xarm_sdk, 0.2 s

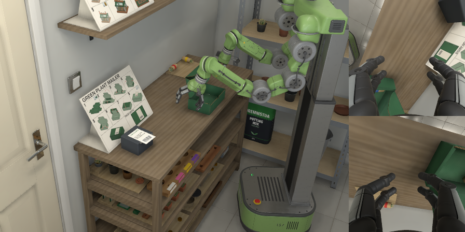R 429 -214 117, 26 -12 -96, 22 97 -6, 48, tips 18 -32 146, 18 32 146, -18 32 147, -18 -33 146. L 612 193 142, 37 -7 -92, 93 6 37, 96, tips 18 56 147, 18 -56 147, -18 -55 147, -18 56 146. Base. Camera 653 2104 1306, 1 -84 -55, -100 -3 2
right.set_servo_cartesian([429.3, -213.6, 116.5, -176.1, 16.6, 168.2])
right.set_gripper_position(325)
right.move_thumb(18.3, -32.0, 146.4)
right.move_index(18.4, 32.1, 146.4)
right.move_middle(-18.4, 32.5, 146.7)
right.move_ring(-18.4, -32.6, 146.5)
left.set_servo_cartesian([611.9, 193.0, 142.0, 158.2, 5.0, 92.0])
left.set_gripper_position(648)
left.move_thumb(18.3, 55.9, 147.1)
left.move_index(18.4, -56.3, 146.8)
left.move_middle(-18.4, -55.3, 146.9)
left.move_ring(-18.4, 56.1, 146.2)
base.move(0.0, 0.0, 0.0)

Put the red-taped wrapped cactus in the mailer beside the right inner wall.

right.set_servo_cartesian([471.1, -250.2, 112.9, -171.9, 16.5, 181.9])
right.set_gripper_position(318)
right.move_thumb(18.3, -31.6, 146.4)
right.move_index(18.4, 31.1, 146.4)
right.move_middle(-18.4, 31.8, 146.7)
right.move_ring(-18.4, -31.6, 146.5)
left.set_servo_cartesian([611.9, 192.9, 141.8, 158.2, 4.9, 91.9])
left.set_gripper_position(647)
left.move_thumb(18.3, 56.0, 147.1)
left.move_index(18.4, -56.3, 146.9)
left.move_middle(-18.4, -56.5, 146.8)
left.move_ring(-18.4, 56.2, 146.1)
base.move(0.0, 0.1, 0.0)
